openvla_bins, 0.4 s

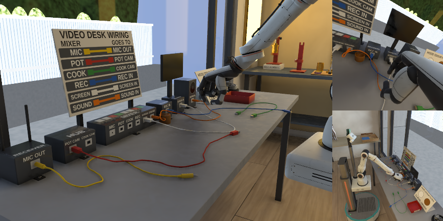R 188 -30 1304, -23 96 18, -61 -29 74, 14, tips 24 41 155, 25 91 157, 9 62 105, -14 57 94, -31 55 85. Base. Camera 372, 0 -97 -25

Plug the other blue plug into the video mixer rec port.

153 129 126 121 79 107 25 128 128 128 128 128 128 128 128 128 128 128 128 128 128 128 128 128 128
